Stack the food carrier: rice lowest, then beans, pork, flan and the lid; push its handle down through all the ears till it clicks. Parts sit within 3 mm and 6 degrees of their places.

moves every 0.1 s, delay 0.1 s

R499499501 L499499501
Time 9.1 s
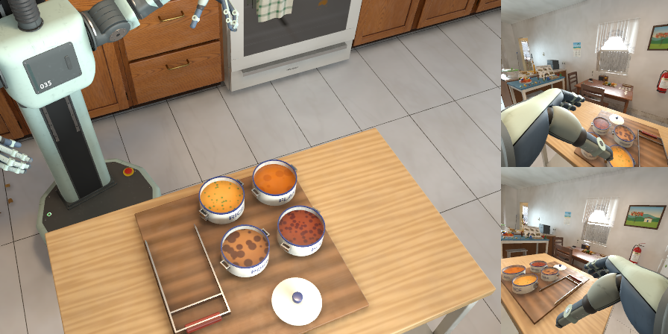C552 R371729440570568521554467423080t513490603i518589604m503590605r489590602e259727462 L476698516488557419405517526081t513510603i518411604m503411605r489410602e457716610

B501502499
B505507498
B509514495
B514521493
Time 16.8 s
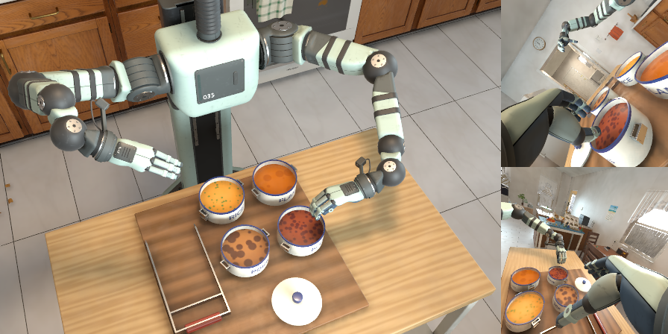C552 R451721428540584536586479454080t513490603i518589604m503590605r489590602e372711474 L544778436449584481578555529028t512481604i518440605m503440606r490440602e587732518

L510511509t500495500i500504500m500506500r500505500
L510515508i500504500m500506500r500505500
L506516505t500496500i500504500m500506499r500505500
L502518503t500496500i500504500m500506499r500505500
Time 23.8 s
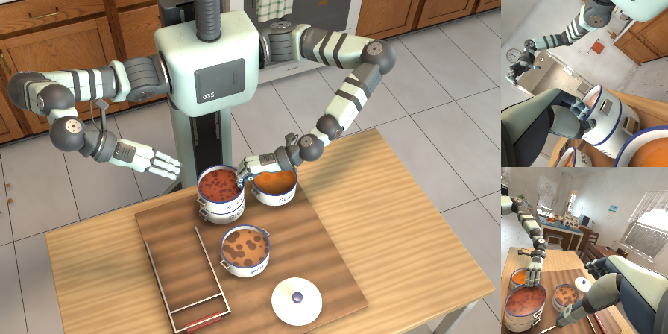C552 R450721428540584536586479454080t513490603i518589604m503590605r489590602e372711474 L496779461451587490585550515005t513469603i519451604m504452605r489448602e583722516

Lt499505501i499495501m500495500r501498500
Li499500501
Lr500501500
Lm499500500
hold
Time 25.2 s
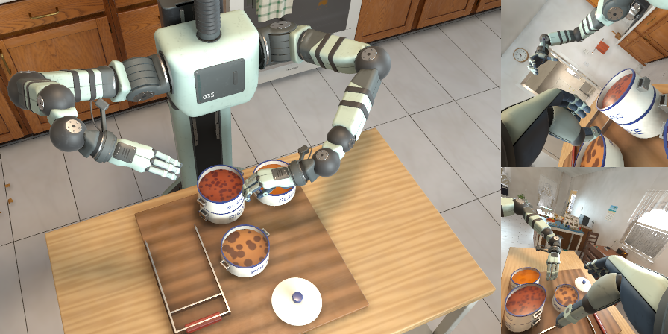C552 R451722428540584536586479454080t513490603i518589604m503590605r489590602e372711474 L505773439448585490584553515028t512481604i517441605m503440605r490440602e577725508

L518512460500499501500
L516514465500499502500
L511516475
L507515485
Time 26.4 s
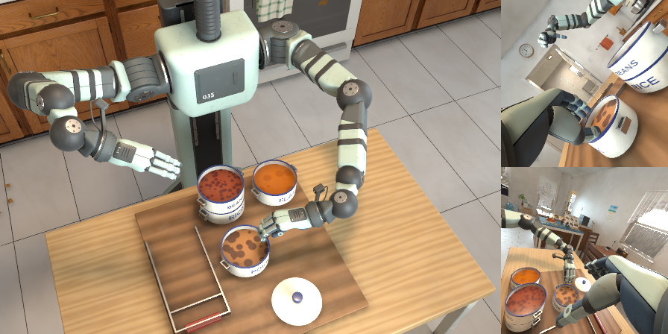C552 R450721428540584536586479454080t513490603i518589604m503590605r489590602e372711474 L512784421447584490582554516024t512479604i517443606m503442605r490442602e567739496

L502518500t500495500i500506500m500505500r500505500
L501516502t500496500i500506500m500505500r500505500
L500513502t500496500i500506500m500505500r500505500
L500508502t500496500i500506500m500505500r500505500
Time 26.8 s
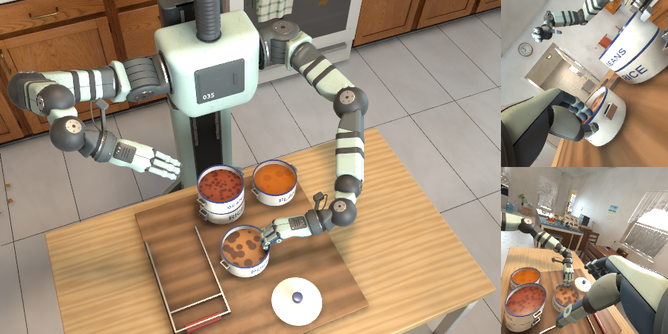C552 R450721428540584536586479454080t513490603i518589604m503590605r489590602e372711474 L513792421447584490582554516011t512473604i517451606m503449605r490448602e566744495

Lt500496500i500506500m500505500r500505500
Lt500496500i500506500m500505500r500501500
Lt501500500i500503499m500505500
Lt500499500r500502499
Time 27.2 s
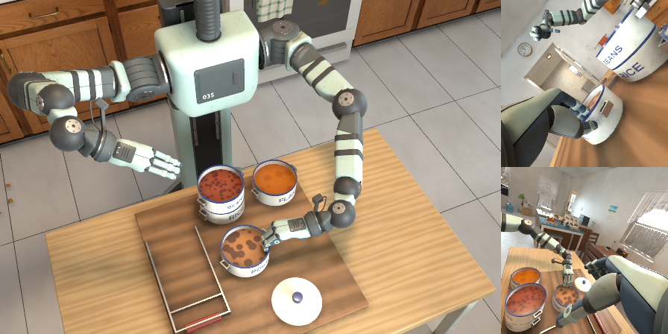C552 R450721428540584536586479454080t513490603i518589604m503590605r489590602e372711474 L512792421447584490582554516005t512471605i518453607m503455605r490450603e566744495

Lt502484494i499513495m501503498r500503499
Lt504469485i498520491m501506496r500505498
Lt506460476i498525487m501509494r501506498
Lt506462477i497523487
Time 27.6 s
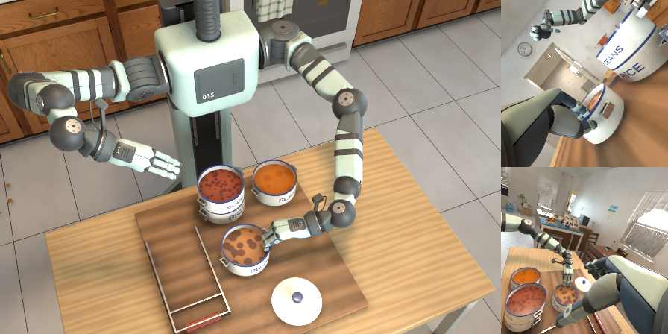C552 R450721428540584536586479454080t513490603i518589604m503590605r489590602e372711474 L513792421447584490583554516000t513468604i518457606m504457604r489451602e566744495

Lm500509495r501506497
Lr500506497
Lt505465478
hold
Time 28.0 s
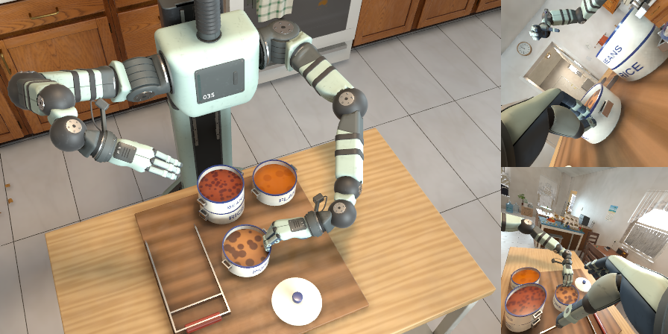C552 R450721428540584536586479454080t513490603i518589604m503590605r489590602e372711474 L513792421447584490583554517000t513467604i518458605m504458604r489453601e566744495

hold
L500497501
L500487501
L500474501
L500460502
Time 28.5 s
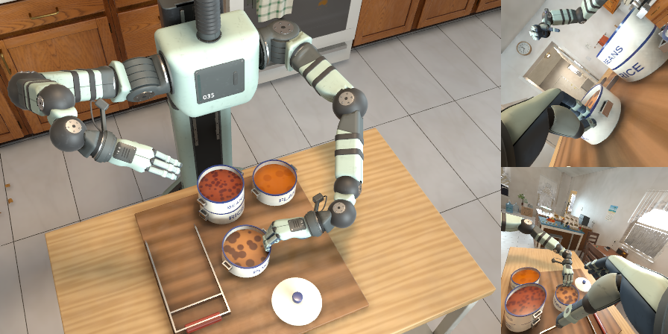C552 R450722428540584536586479454080t513490603i518589604m503590605r489590602e372711474 L513790420447585490583553517000t513467604i518457605m504458604r489453601e566741496

L501451503t504467479i497523487r501505498
L500445505499500502500
L498446510
L493451519e511474515
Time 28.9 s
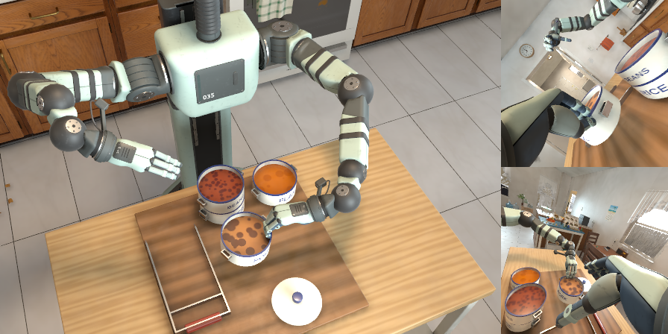C552 R450721428540584536586479454080t513490603i518589604m503590605r489590602e372711474 L512769422447584490582554516000t514466603i518456606m504457604r489453601e569729499

L490458528500501499500e514474520
L486469538
L483480546500501499500
L482491549500500499500
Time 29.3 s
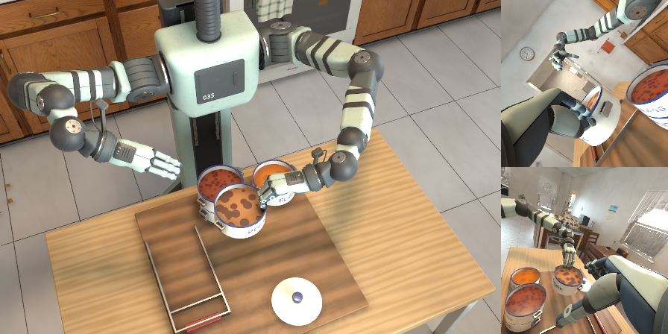C552 R450721428540584536586479454080t513490603i518589604m503590605r489590602e372711474 L507754435449585490584552516000t514466603i518456606m504457604r489453601e576718510

L482497547500500498500
L483503544t503468480i497525486r501505498
L485507539500501499500
L489511529
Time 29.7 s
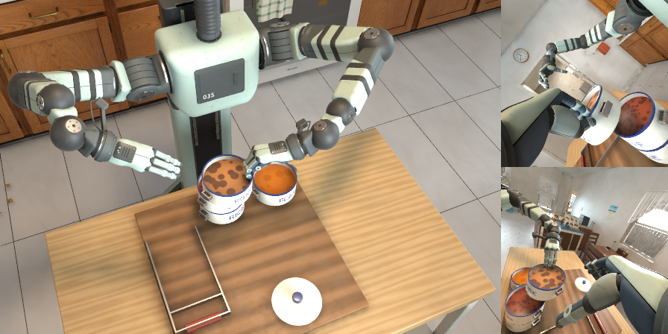C552 R450721429540584536586479454080t513490603i518589604m503590605r489590602e372711474 L499755454451587491585549516000t514466603i518456606m504457604r490453602e581713520

L494512518
L498508509
hold
hold
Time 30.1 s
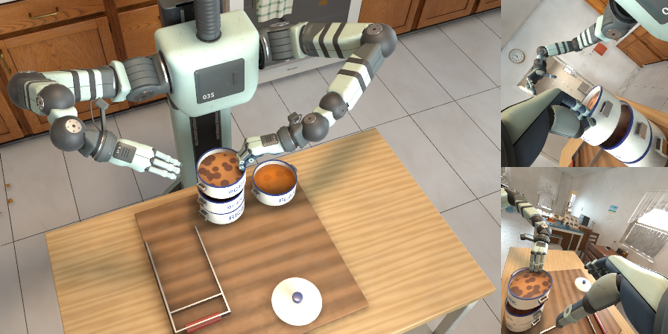C552 R450721428540584536586479454080t513490603i518589604m503590605r489590602e372711474 L496759460452587491586549515000t514466603i518456606m504457604r490453602e582713521

hold
Lt504468481i497523488m501509494
hold
hold
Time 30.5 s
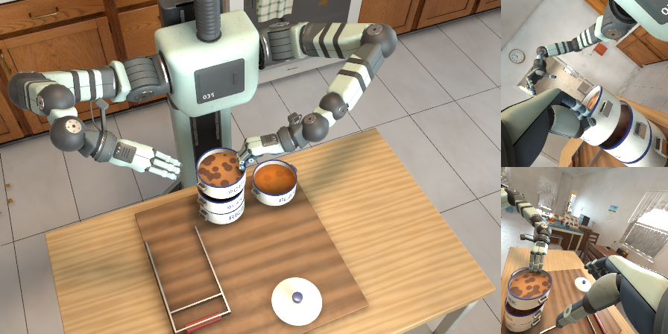C552 R450721428540584536586479454080t513490603i518589604m503590605r489590602e372711474 L496759460452587491586549515000t514466603i518456606m506457604r490453602e582713521

Lm497510494
Lt502468481
hold
hold
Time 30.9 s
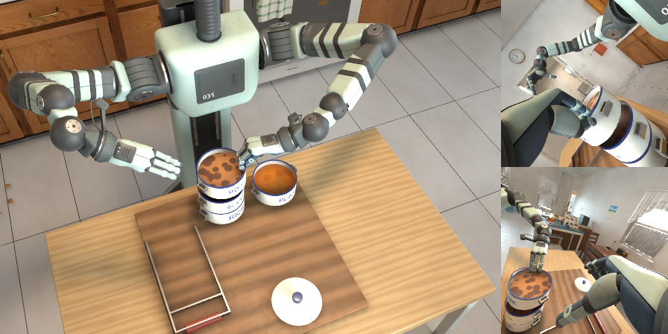C552 R450721428540584536586479454080t513490603i518589604m503590605r489590602e372711474 L496759460452587491586549515000t514466603i518456606m505458604r490453602e582713521

hold
hold
L500502503499500501500e501505499
L499505504498500501500e501506498
L499506505497501501500e502506499
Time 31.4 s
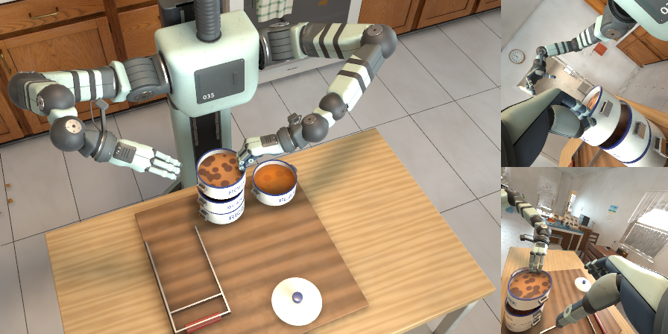C552 R450721428540584536586479454080t513490603i518589604m503590605r489590602e372711474 L496761461452587490586549515000t514466603i518456606m505458604r490453602e583714521

L499506505e501505498
L499506503e501505498
L500505502499500501500e500505497
L501505502e500505497
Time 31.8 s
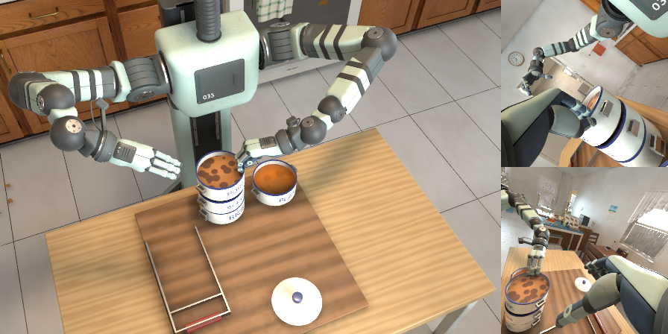C552 R450721428540584536586479454080t513490603i518589604m503590605r489590602e372711474 L495764461452587489586549513000t514466603i518456606m505458604r490453602e583716521

L501505502e501504498
Le500503498
hold
hold
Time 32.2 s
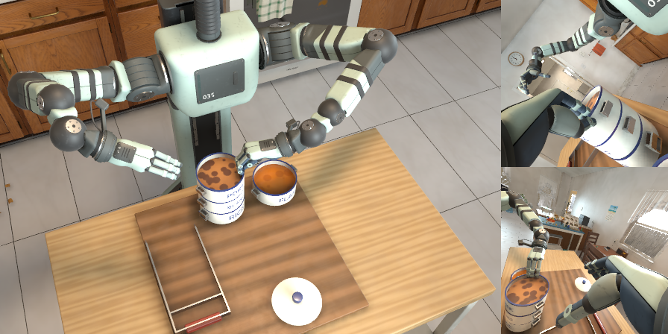C552 R450721428540584536586479454080t513490603i518589604m503590605r489590602e372711474 L496766462452587489586550513000t514466603i518456606m505458604r490453602e583716520

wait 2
L500500502500500500500t502483492i498512495m500505497r500502499
Lt501500500i500501500m500501500r500501500
L501499501t500501500i501500500m500499500r500499500
Li501500500r500499500
Lt500500499i500500499m500499499r500499500
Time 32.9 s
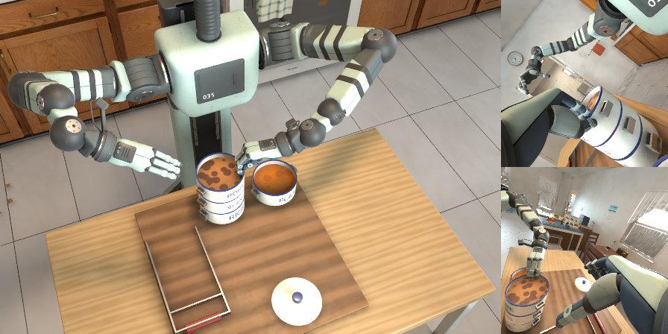C552 R450721428540584536586479454080t513490603i518589604m503590605r489590602e372711474 L495765461452587489586549513002t514469604i519454607m505456605r490452602e583716520

Li500499500m500499500r500498500
Lt500503499i500495498m500495500r500495500
L501500502t499508500i500487498m500491501r500491500
Lt498509501i499488497m499491501r500494500
Lt499504502i499494500m498494501
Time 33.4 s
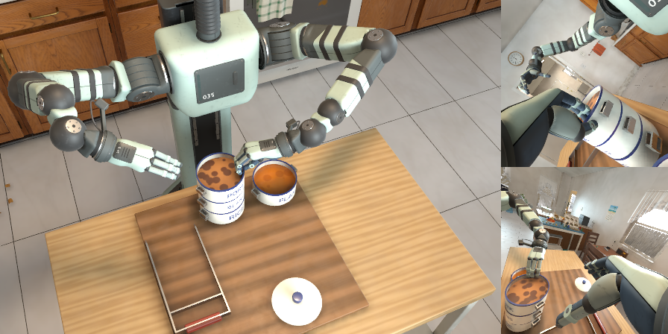C552 R450721428540584536586479454080t513490603i518589604m503590605r489590602e372711474 L496766462452587489586550513014t514474603i518447605m505450605r490446602e583716520

Lt499500501i499501501
Lr500501500
Li500502500
hold
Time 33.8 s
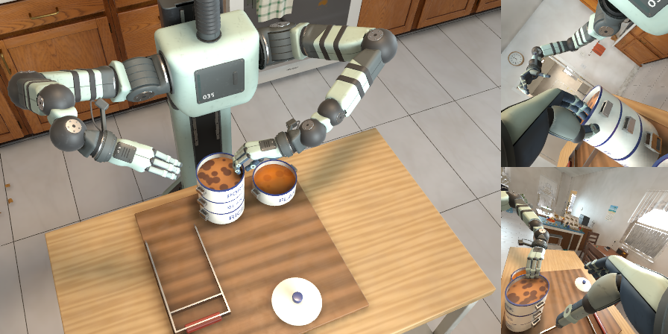C552 R450721428540584536586479454080t513490603i518589604m503590605r489590602e372711474 L496766462452587489586550513018t513476604i517445605m504446605r490445602e583716520

hold
L500488501t500503500i500497500m500496500r500496500
L503478502t500505500i500495500m500495500r500495500
L518484507500501501500
L534497512500502501500
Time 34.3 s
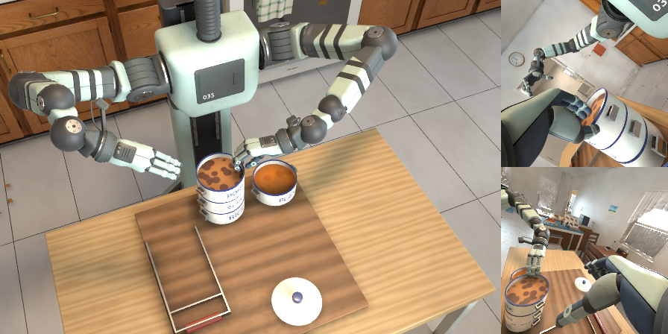C552 R450721428540584536586479454080t513490603i518589604m503590605r489590602e372711474 L497760462452587489586550513025t513479604i517442605m503442605r490441602e584714524

L544511515501502502500
L546520516501503502500e517519524
L545526516501503502500e514519521
L542527515501503502500e510515517
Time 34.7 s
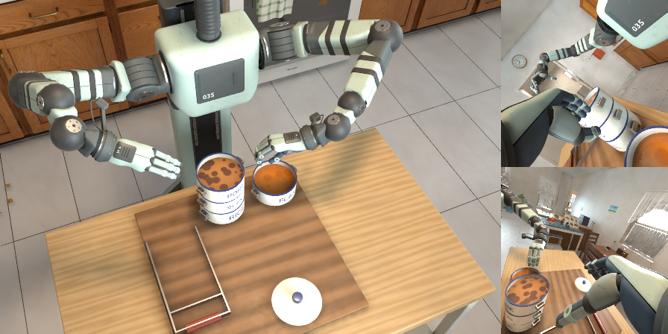C552 R451721429540584536586479454080t513490603i518589604m503590605r489590602e372711474 L515766468449585491585552510028t512481604i517441605m503441605r490440602e591721535

L538526514
L533526512501502501500
L524524509
L514519506
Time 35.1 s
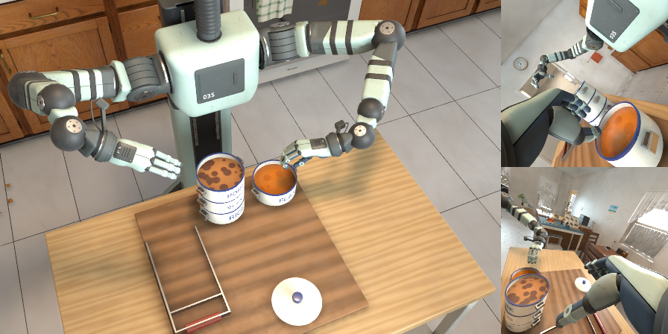C552 R451721429540584536586479454080t513490603i518589604m503590605r489590602e372711474 L530777473446584494583554508028t512481604i517441605m503441605r490440602e594725540

L506510503500501500500
L501503501
hold
hold
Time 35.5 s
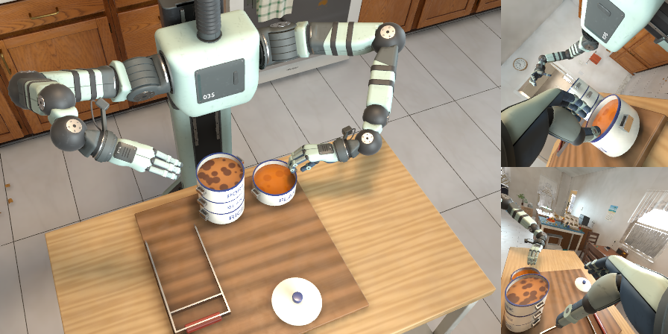C552 R451721428540584536586479454080t513490603i518589604m503590605r489590602e372711474 L533781474446584495583555508028t512481604i517441605m503441605r490440602e594726539

hold
L499507501t500498500i500502500m500502500r500501500
L499516501t500494500i500505500m500505500r500504500
L500519501m500505500
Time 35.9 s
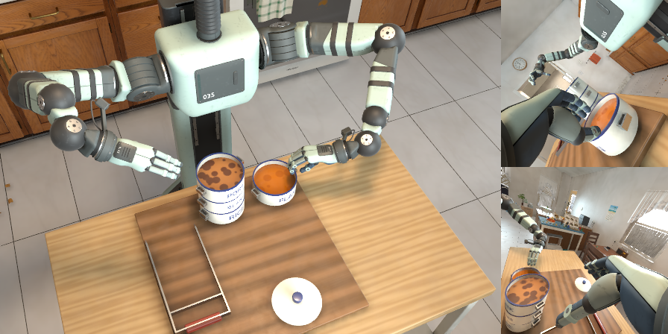C552 R451721429540584536586479454080t513490603i518589604m503590605r489590602e372711474 L532784473446584494583555508024t513479604i517443605m503443605r490442602e594727538

L500518501t500495500i500505500m500505500r500504500
L500516501t500496500i500505500m500505500r500504500
L500514501t500496500i500505500m500505500r500504500
L500508501t500496500i500505500m500506500r500504500
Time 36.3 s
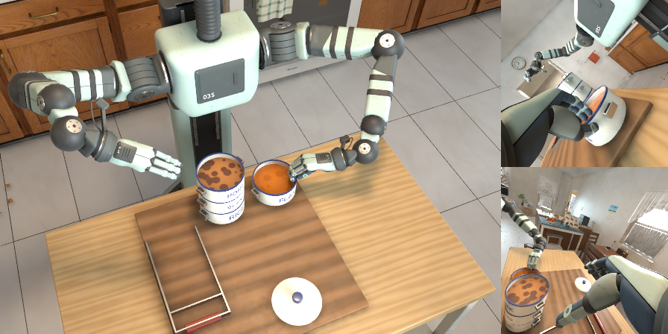C552 R451721428540584536586479454080t513490603i518589604m503590605r489590602e372711474 L532791473445584495583555508011t513473605i517449605m503449606r490447602e594729535

Lt500496500i500505500m500506500r500504500
Lt500496500i500506500m500506500r500504500
Lt500501500i500506500m500505500r500499500
Lt501493497i500504498m500503498r500501500
